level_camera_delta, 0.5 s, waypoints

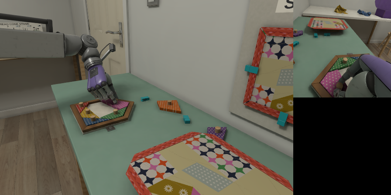R -116 267 608, 48 87 5, 0 6 -100, 0, tips 16 37 122, 16 65 123, 7 33 77, -8 29 70, -17 30 62. Base. Camera 299, 0 40 92, 100 0 0

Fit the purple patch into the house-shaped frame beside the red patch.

R503473498500500500508t500491500i500505500m500502506r500501503l500500503 B500500500
